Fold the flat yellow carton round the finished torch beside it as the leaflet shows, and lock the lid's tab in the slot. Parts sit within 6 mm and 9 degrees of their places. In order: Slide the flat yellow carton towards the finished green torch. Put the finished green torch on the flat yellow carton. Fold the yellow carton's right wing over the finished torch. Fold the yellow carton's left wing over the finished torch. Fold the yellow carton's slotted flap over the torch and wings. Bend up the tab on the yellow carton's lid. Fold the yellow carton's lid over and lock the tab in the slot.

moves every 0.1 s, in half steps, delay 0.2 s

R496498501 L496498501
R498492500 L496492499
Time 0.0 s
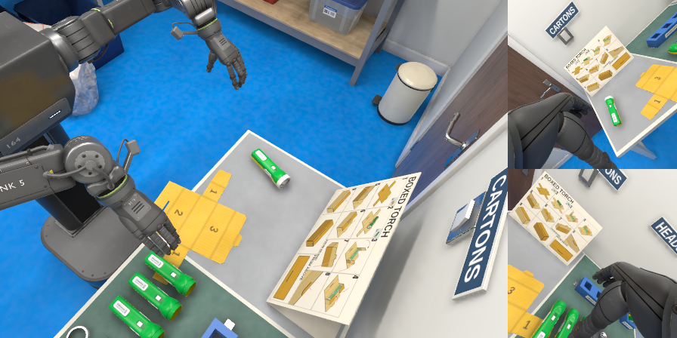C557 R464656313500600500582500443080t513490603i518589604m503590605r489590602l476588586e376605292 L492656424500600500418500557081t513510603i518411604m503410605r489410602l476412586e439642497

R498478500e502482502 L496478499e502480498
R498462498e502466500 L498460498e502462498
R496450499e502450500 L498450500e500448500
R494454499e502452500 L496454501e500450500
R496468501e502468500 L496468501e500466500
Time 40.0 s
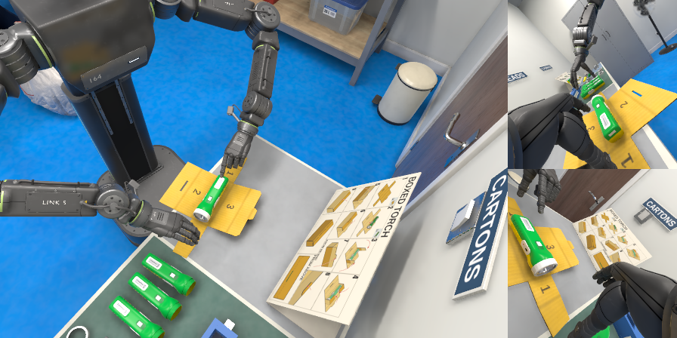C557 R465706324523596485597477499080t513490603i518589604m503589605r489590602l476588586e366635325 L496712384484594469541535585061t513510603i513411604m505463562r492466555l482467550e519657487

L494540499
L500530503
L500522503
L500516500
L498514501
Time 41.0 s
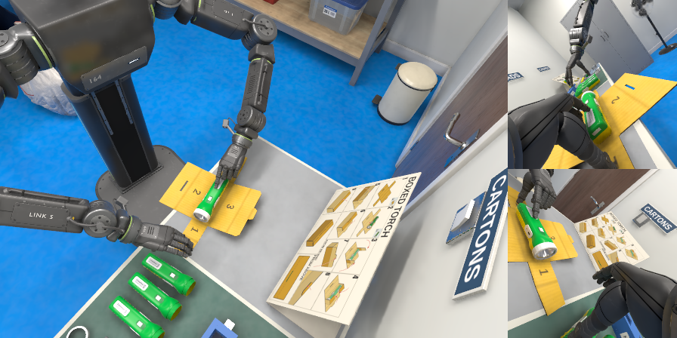C557 R463707320526595484597475503080t513489603i518589604m503589605r489590602l476588585e364636326 L494721382484593468541536584061t513510603i513411604m505463562r492466555l482467550e517663484

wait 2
R502500503 Lt500501500
R503500505
hold
R501500502
hold
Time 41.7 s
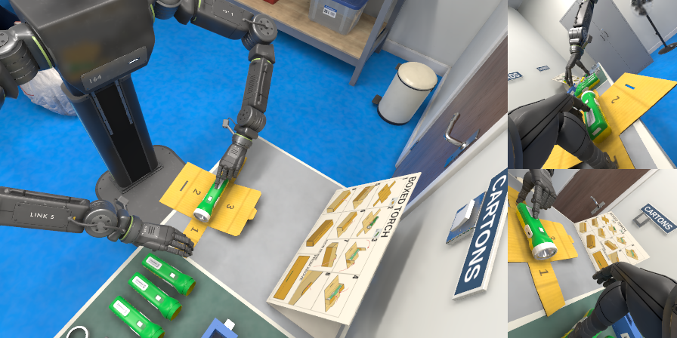C557 R464708321525595484597475503080t513489603i518589604m503589605r489590602l476588585e364636326 L494721382484594468541535584061t513510603i513411604m505463562r492466555l482467550e518663484

hold
Li500501500
Lt499501499
Rt504502501i500502499
Rt528520501i501507497m500507499r500502499
Rt548546491i503520489m500516496r499511496l498503498 Lt500501500
Rt544568474i504524483m500527489r497522489l495506496 Li500502501
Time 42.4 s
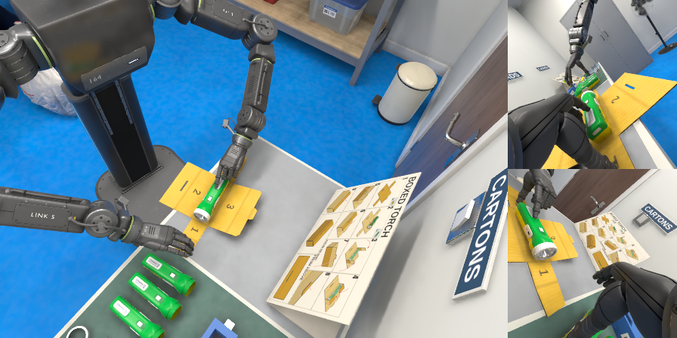C557 R464708321525595484597475503080t521494605i518592603m503591605r489590602l476588585e365636326 L494721382484594469541535584061t513511603i513411603m505463562r492466555l482467550e518663484

Rt513574461i504521482m500530483r497523487l493511491
Rt488556468m500518489r497520485l493511489
Rm500509492l495507492
Rt492509495i499500500m500502498r499504496 Lt499501499
Rt496496505i495484513m500482511r500494505l499500501
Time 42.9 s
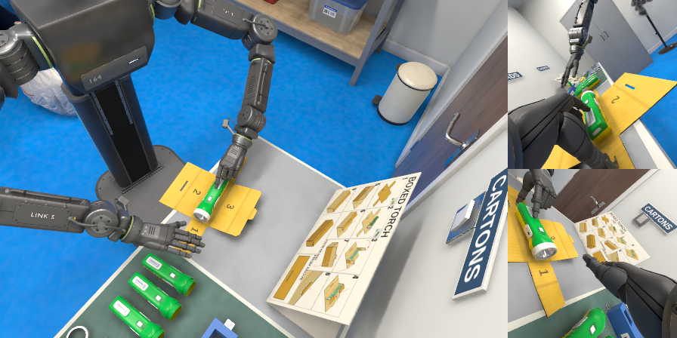C557 R464708321525595484597475503028t557580566i522616586m503624590r486619586l468600575e365636326 L494721382484594468541535584061t513511603i513411604m505463562r492466555l482467550e518663484

Rt494483510i492457521m500442514r502458518l502483512 Lt499500499
Rt484472509i494436516m501418487r505424501l509448510 Lt500499500
Rt473465501i498444505m502435463r506426468l513435484
Rt472463495m502470462r504457459l510453466 Lt500497501
Rt475463495i500488498m501493481r502488473l507483468 Lt500496501i500502500
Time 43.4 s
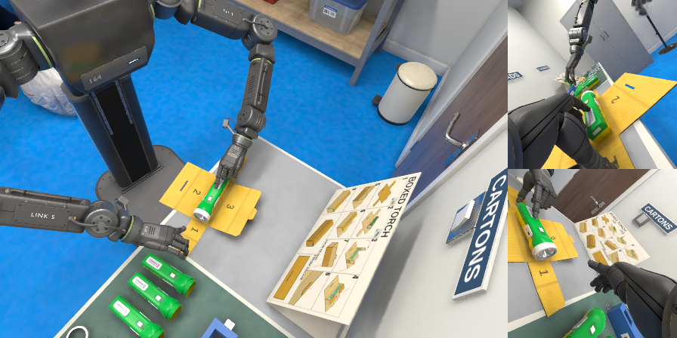C557 R464708321525595484597475503000t545575572i514563608m504552593r489559596l473564588e365636326 L494721382484594468541535584061t513511602i513411604m505463562r492466555l482467550e518663484

Rt479465493i499493498m500499494 Lt500495501
Rt481466492i499493498r500499495 Lt500495501
Rt481465492i499493498m500500499r500500496l501500498 Lt500494501i500503501
Ri498494498 L497506500t500495501i500504501
Rt492473495i498497499 Lt500497501i500506502
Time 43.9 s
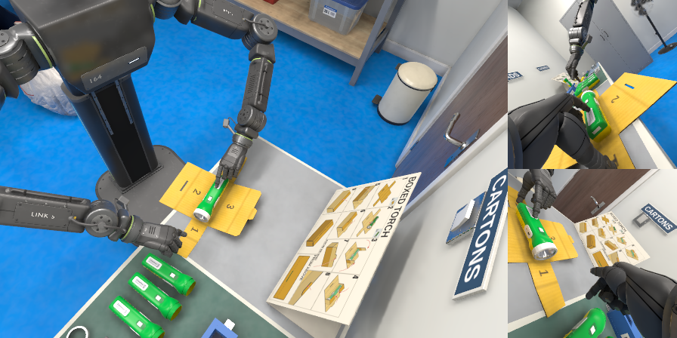C557 R464708321525595484597475503000t530575577i514545606m505537563r492533558l481533551e365636326 L494721382484594469541535584059t513509603i513411603m505463562r492466555l482467550e518662484

Rt496491499r500500499 Lt500498500i500506502
Rt498496499 Li500507502
Rt499498498i499499499 Li500508502
Rt498498499 Li500509502
Ri499499500 Li500509502
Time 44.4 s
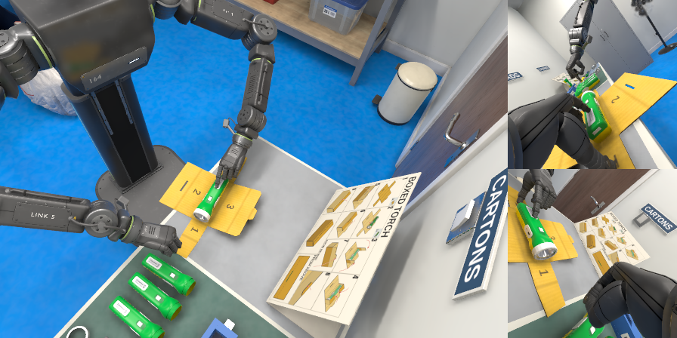C557 R464708321525595484597475503000t522538568i514542605m505537563r492533556l482533550e365636326 L494721382484593468541536584057t513507603i513413604m505463562r492466555l482467550e517663484

Rt498499500i500498499 Li501510502
Rt498500500i500497499
Rt498500500i500499500 Li501510502
Rt498500500i500501501
hold
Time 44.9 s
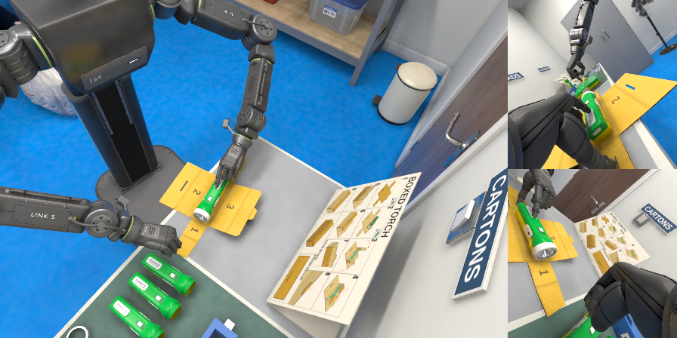C557 R464708321525595484597475503000t519537567i515539604m505537563r492533556l482533550e365636326 L494721382484593467541536584055t513507603i513415605m505463562r492466555l482467550e517663484

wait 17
Lt501499500
hold
hold
hold
Lt502500500
hold
hold
hold
R500526500 Lt502500500
R499552498
R498572497 Lt502500500
R498572497
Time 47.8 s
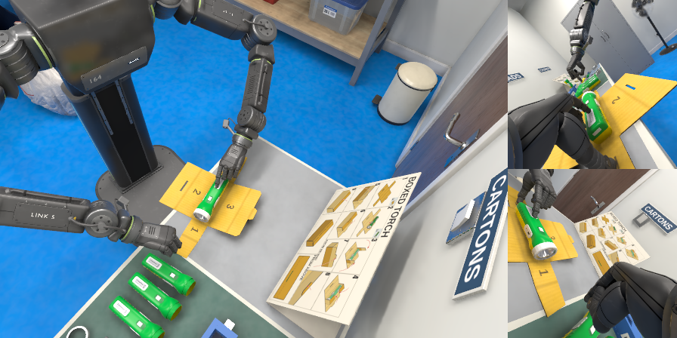C557 R464709321525595484597475503000t518537567i515540605m505537563r492533556l482533550e365637326 L494721382484593467541537584054t514506603i513415605m505463562r492466555l482467550e517663484

R496562498
R497548500
R498534501
R500524503
R502514506
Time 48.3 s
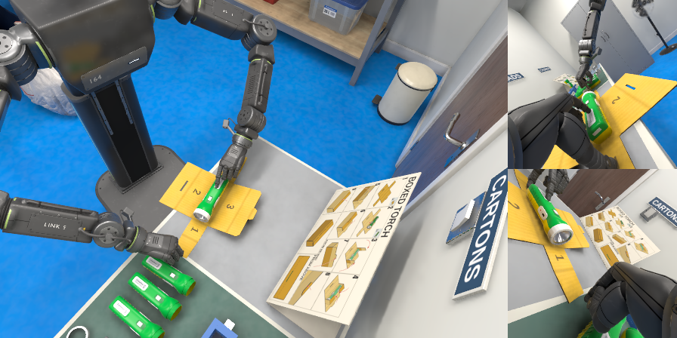C557 R463723320525595484597475503000t518537567i515540605m505537563r492533556l482533550e366648327 L494721382484593467541537584054t515506603i513415605m505463562r492466555l482467550e517663484

R503508508
R504504509502500499500
R506502513504500499500
R504502512508500497500
R504500509509500496500
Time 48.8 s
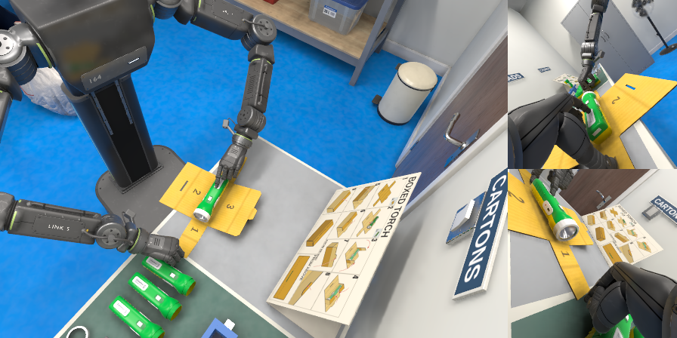C557 R464726320526595484597474503000t518537567i515540604m505537563r492533556l482533550e367651328 L494721382484593467541537584054t515506603i513415605m505463562r492466555l482467550e517663484

R502498506513500494500
R502494506515500494500i500502501 Li501509502
R501486509519500492500
R502476510520498491500i499503501
R504472512520498491500 Lt499501501
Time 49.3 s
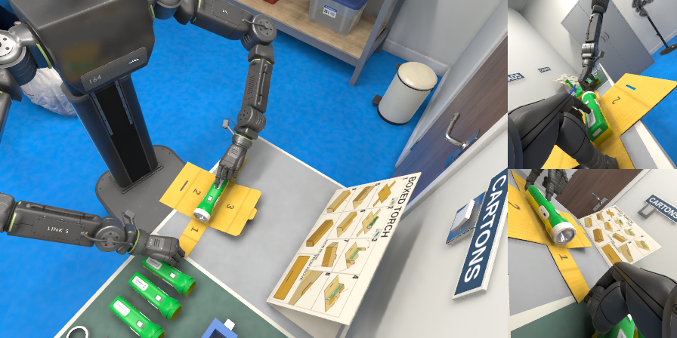C557 R464726321529595492596471500000t518537567i515539604m505537563r492533556l482533550e367650328 L494721382484593467541537583054t516506603i513416605m505463562r492466555l482467550e517663484

R505470514520498491500 Lt497503501
R507472517518500490500i499504501
R508472519514500492500 Lt497504499
R503478508505500497500i499505501 Lt498504499
R496488491498500501500 Lt498503499
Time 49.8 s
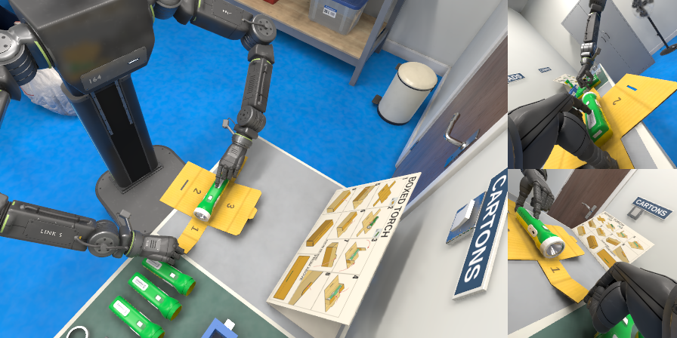C557 R465721322535594504594465496000t518537567i515539604m505537563r492533556l482533550e367646327 L494721382484593467541537583055t514508604i513418605m505463562r492466555l482467550e517663484

R490506478493500505500
R487522475491500504500i499505502 L500508503t499502499
R491534484491500504500i500503501
R495538493492500503500i500499500 Li501508502
R501530502i500498499
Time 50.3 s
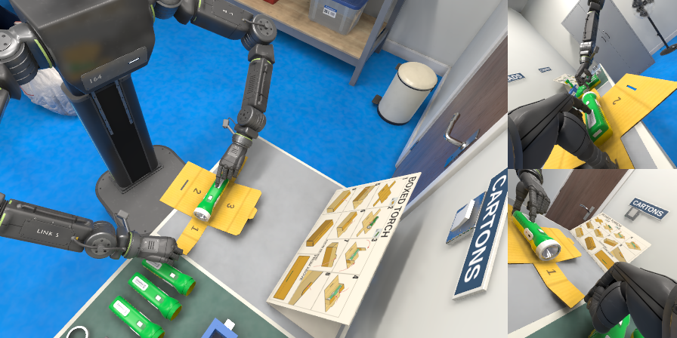C557 R464719321535594504594465497000t518537567i514541605m505537563r492533556l482533550e367644326 L494721382484593467541537584058t513510603i513417605m505463562r492466555l482467550e517663484

R503524508
R504512512502500499500
R505506514508500497500
R505498514511500495500i500501500 Li502507501
R505494511514500492500 Lt500500499
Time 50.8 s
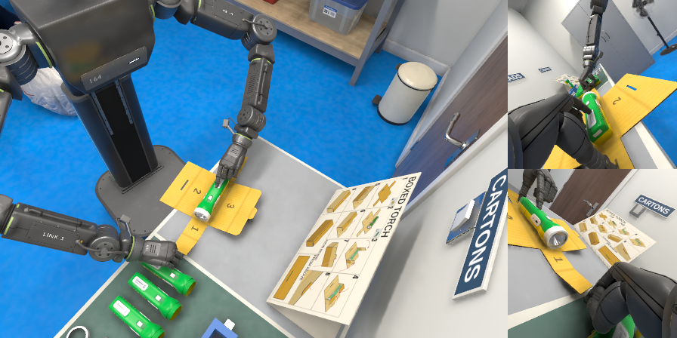C557 R464726320534594501594466498000t518537567i515538604m505537563r492533556l482533550e367650327 L494721382484593467541537584058t512511603i513417605m505463562r492466555l482467550e517663484

R503482508520500491500i500501500
R503474508525500487500i500501500 Lt500499500
R503464508530500487500 Lt500497501i501508502
R503460508531500485500 Lt500496502
R504458512530500487500i500502501 Lt500495502
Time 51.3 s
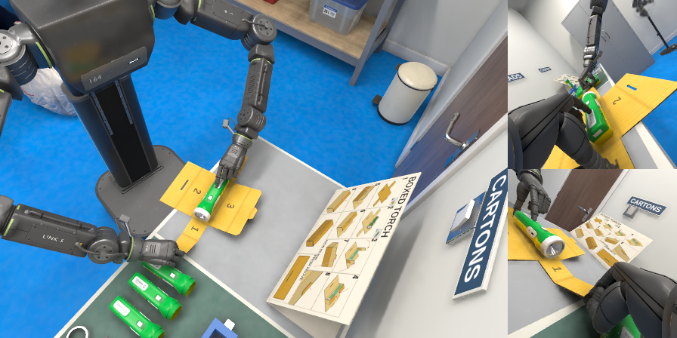C557 R465723323540591514592461492000t518536568i515537603m505537563r492533556l482533550e368648327 L494721382484593467541537584059t513511602i514417605m505463562r492466555l482467550e517663484

R506458515525500487500 Lt500494501
R508460519519500489500 Li500508501
R510464522516500491500i499503501
R507474517511500495500i499503501 Lt500502500
Lt500505500
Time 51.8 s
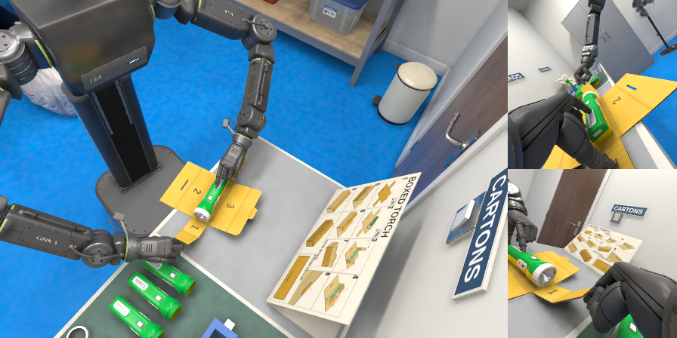C557 R466715326548583530588455485000t518537568i515539604m505537563r492533556l482533550e367645326 L494721382484593467541537584053t513506604i513417605m505463562r492466555l482467550e517663484

Lt500505500i501508502
Lt500506499
R501500502 Lt500505498
Ri500499500 Lt500504498
Lt500501499
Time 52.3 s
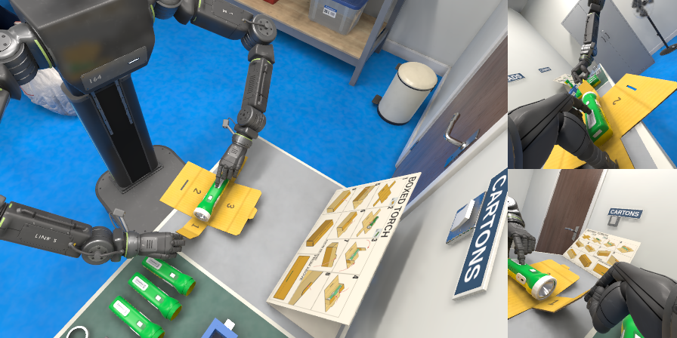C557 R467711328549580534587454482000t518537567i514541605m505537563r492533556l482533550e367645326 L494721382484593467541537583057t513510603i513417605m505463562r492466555l482467550e517663484

Lt500499501
hold
hold
hold
hold
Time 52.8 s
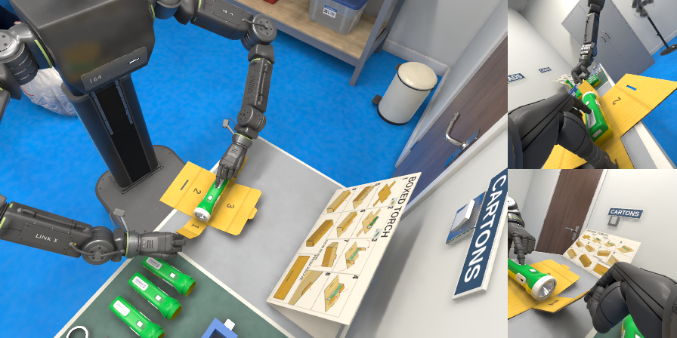C557 R467712328549580534587454482000t518537567i514540605m505537563r492533556l482533550e367645326 L494721382484593467541537583058t513511603i513417605m505463562r492466555l482467550e517663484

Lt500499500
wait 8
Ri500501500
hold
Ri500499500
Ri500501500
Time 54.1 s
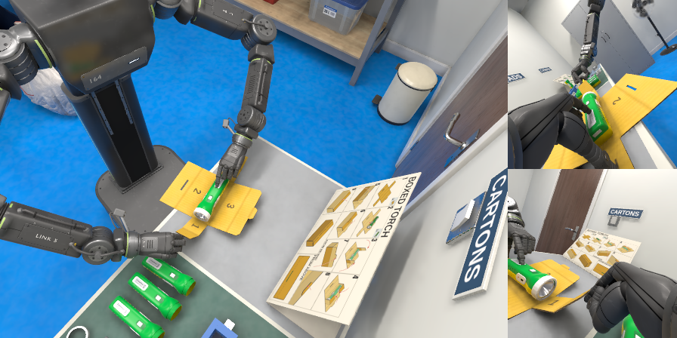C557 R467712328549580534587454482000t518537567i515540604m505537563r492533556l482533550e367645326 L494721382484593466541537583058t513510603i513417605m505463562r492466555l482467550e517664484

Ri500500501
Ri500499500
Ri500499500
Ri499500500
Ri500501500
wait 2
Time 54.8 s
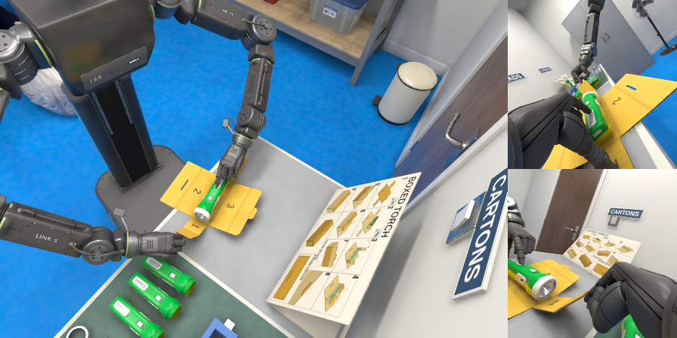C557 R468712328549580534587454482000t518537567i514540604m505537563r492533556l482533550e367645326 L494721382484593466541537583058t513510603i513417605m505463562r492466555l482467550e517664484

Ri499502501
Ri499503501
hold
Ri500499499
hold
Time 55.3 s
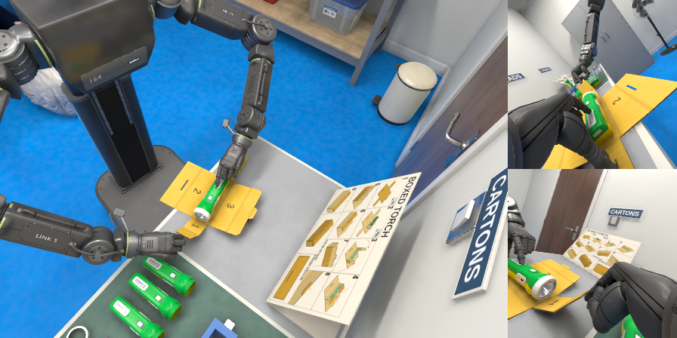C557 R467712328549580534587454482000t518537567i514542605m505537563r492533556l482533550e367645326 L494721382484593466541537583058t513510603i513417605m505463562r492466555l482467550e517664484

hold
Ri500501500 Li502508501
Ri500501500
Ri500501500 Li502508502
Ri500501500 Li501508502
Ri500501500
hold
hold
hold
Ri500501500
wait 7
Ri499502501
Li500508501
R504490512502500499500i499504501
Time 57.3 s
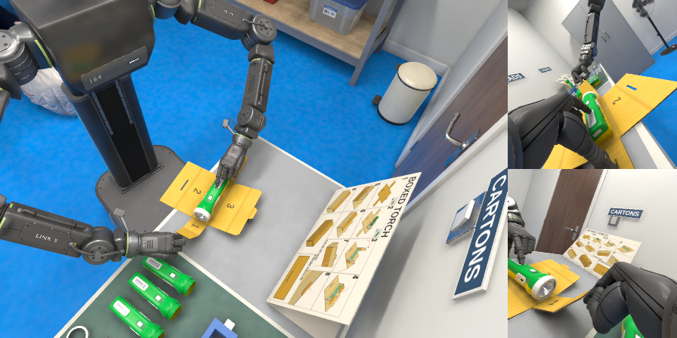C557 R468712328549580534587454482000t518536568i515537603m505537563r492533556l482533550e367645326 L494721382484593466541537583058t513510603i513417605m505463562r492466555l482467550e517663484

R510478525503500498500i499504501
R516470537i499504501 Li501508502
R520470542i499505501
R519474545
R519480545i499505502
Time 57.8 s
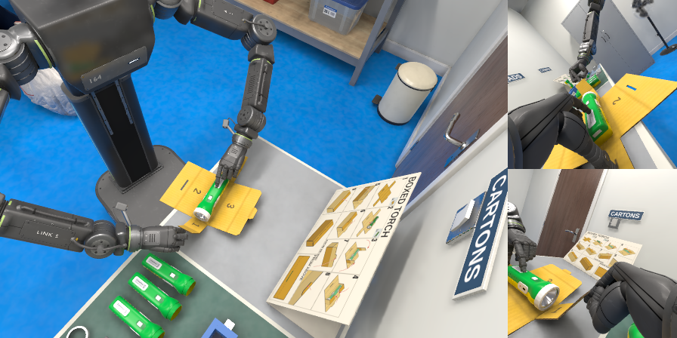C557 R469708332550579535586453482000t518537568i515539604m505537563r492533556l482533550e366644326 L494721382484593467541537583058t513510603i513417605m505463562r492466555l482467550e517664484

R518486546
R519490548i499504501
R519494548
R520498549i499502500
R518502546
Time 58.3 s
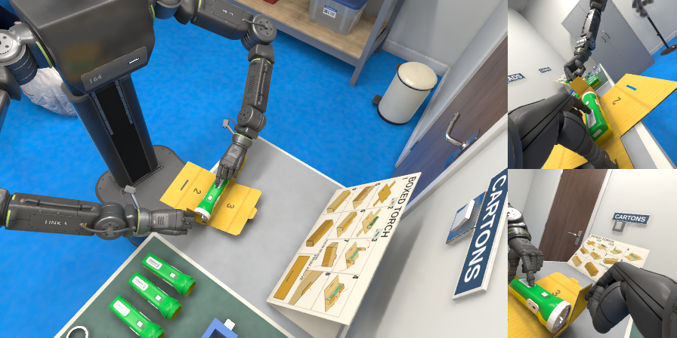C557 R474704343550579535587453482000t518537567i514544606m505537563r492533556l482533550e366649327 L494721382484593467541537583058t513510603i513417605m505463562r492466555l482467550e517664484

R517506545i499500500
R512512538i500498500
R509516533
R506522525
R503524518i500498499
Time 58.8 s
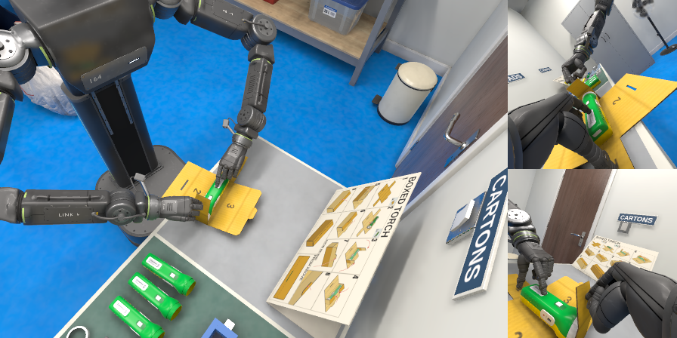C557 R477706351550579535587453482000t518537567i514545606m505537563r492533556l482533550e366657330 L494721382484593467541537583058t513510603i513417605m505463562r492466555l482467550e517664484

R500526514i500496499
R500526510i500497499
R497524502i500498500
R494520495i501495498
R493518490
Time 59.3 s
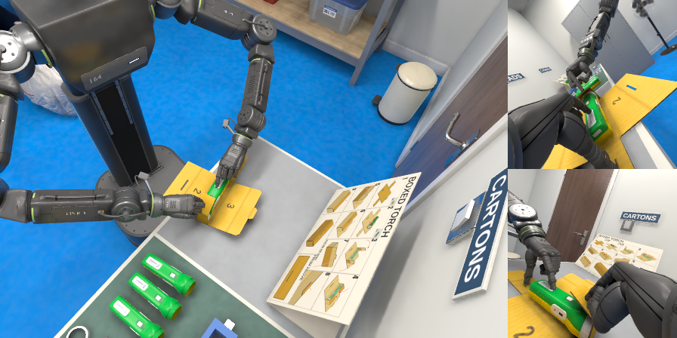C557 R478711354550579535586453482000t518537567i514542605m505537563r492533556l482533550e366664333 L494721382484593466541537583058t513510603i513417605m505463562r492466555l482467550e517664484

R494516492
R497512495i500497499
hold
Ri500496499
hold
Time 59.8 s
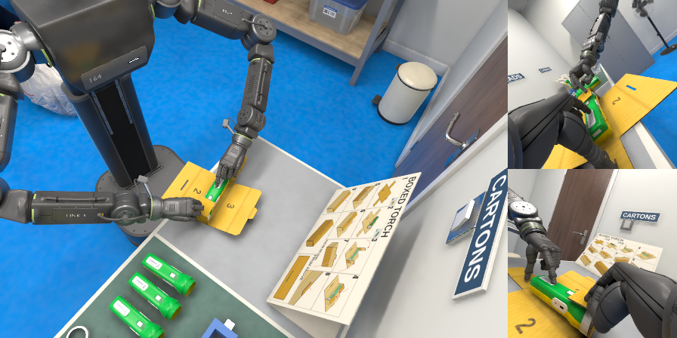C557 R477713354551579535586452482000t518537567i514541605m505537563r492533556l482533550e366664333 L494721382484593466541537583058t513510603i513416605m505463562r492466555l482467550e517664484

hold
Ri500497499
Lt500501500
Li502508502
hold
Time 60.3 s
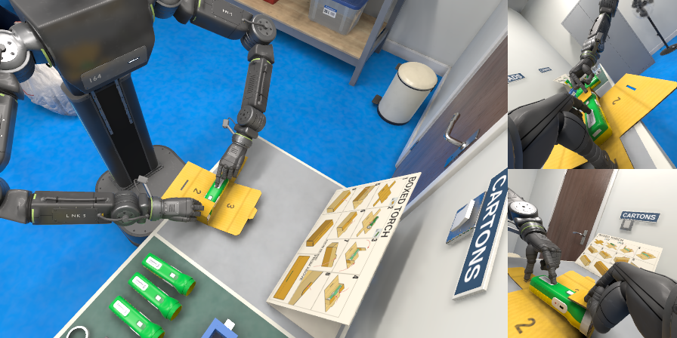C557 R477713353551579535586452482000t518537567i514540605m505537563r492533556l482533550e366664333 L494721382484593467541537583058t513510603i513416605m505463562r492466555l482467550e517664484

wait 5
Li501508502
hold
Lt500499500i500508501
hold
hold
hold
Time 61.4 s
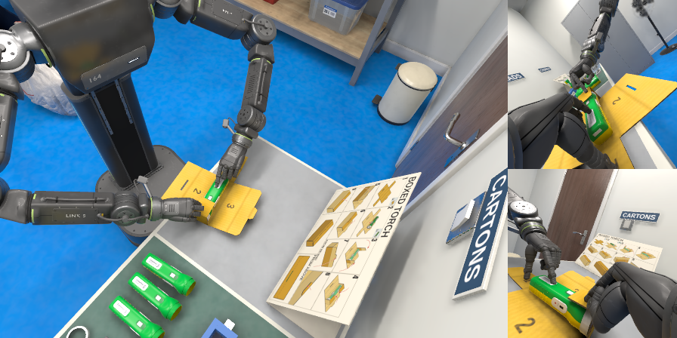C557 R477713353551579535586452482000t518537567i514540605m505537563r492533556l482533550e366664333 L494721382484593467541537584059t513511603i513416605m505463562r492466555l482467550e517663484

hold
Li501509502
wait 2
Lt500498501
hold
Lt500497501
Ri500498499
hold
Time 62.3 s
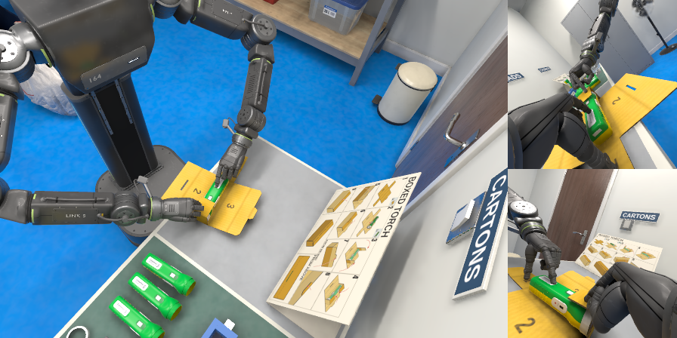C557 R477713353551579535586452482000t518537567i515540604m505537563r492533556l482533550e366664333 L494721382484593467541537584058t513511603i513416605m505463562r492466555l482467550e517663484

hold
Ri500499500
Lt500497501
Lt500492502i500509502
L505498507t500490500i499509497
L510488515t500487495i500514488
Ri500498499 L520478532505500497500t500488488i500514487
L526472548509500496500t500490488i501508490
Ri500499499 L531478561513500494500t500496493i500502496
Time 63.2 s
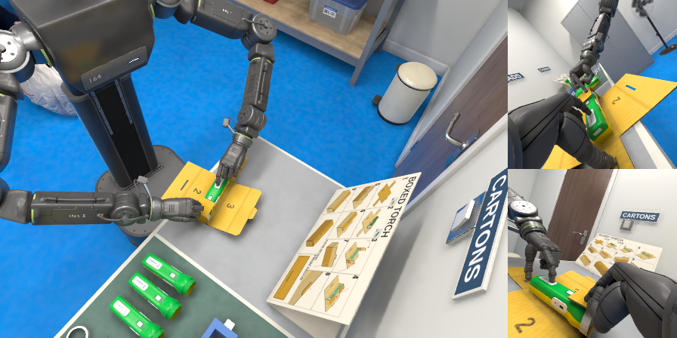C557 R477713353551579535586452482000t518537567i515540605m505537563r492533556l482533550e366664333 L495720384484593468541536584039t513498602i513428598m505463562r492466555l482467550e517662486

Ri500498499 L534488569513502494500t500497497i500498500
L531502569513500494500t500497499i500503499r500500499
L530512564513500494500t500501500i500501500r499500500
Ri500499499 L524520552513500494500t500499500i500502499r499500500
L519524538511500495500t500500499i500499500r500500501
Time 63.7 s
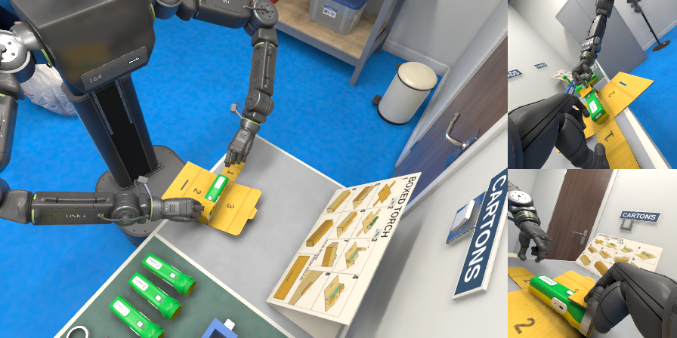C557 R477713353551579535586452482000t518537567i515539604m505537563r492533556l482533550e366664333 L501717396488596474542528586030t513490592i513432592m505463562r492466555l482467550e518656495

Ri500499499 L511524526509500496500
Ri500499499 L507524517508500497500
Ri500499499 L504520512508500497500e504496495
Ri500500499 L502518506
hold
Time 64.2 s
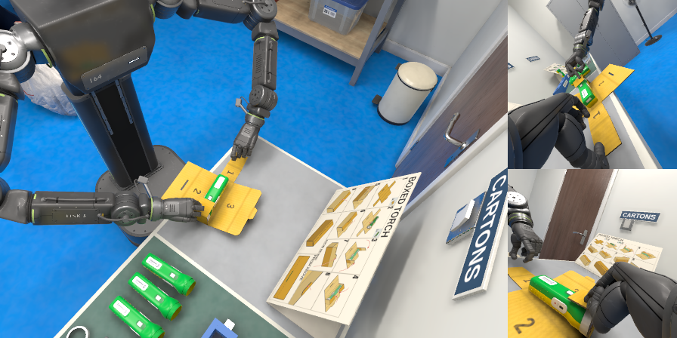C557 R477713353551579535586453482000t518537567i515539604m505537563r492533556l482533550e366664333 L505722405491598482543520588029t513489591i513433591m505463562r492466556l482467550e517654499

Ri500500499 L500506500
Ri499501500
hold
Ri499502500
Ri499502500
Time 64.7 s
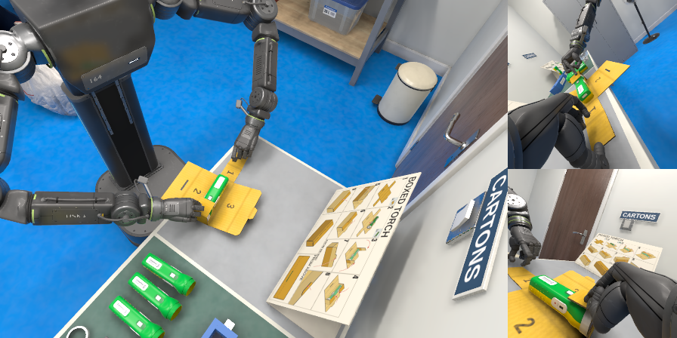C557 R477713353551579535586453482000t518537567i515539604m505537563r492533556l482533550e366664333 L506724405492598484543518588029t513489591i513433591m505463562r492466556l482467550e517654499

Ri499503500
Ri499503500
Ri499504500 L500500500
Ri499504501
Ri499505501
hold
Ri498506501
Ri498506501
Ri498507501 L499504498
Ri498507501 L499514498
Ri498507501 L499522498
R500510497i498507501 L499522498
L498516497
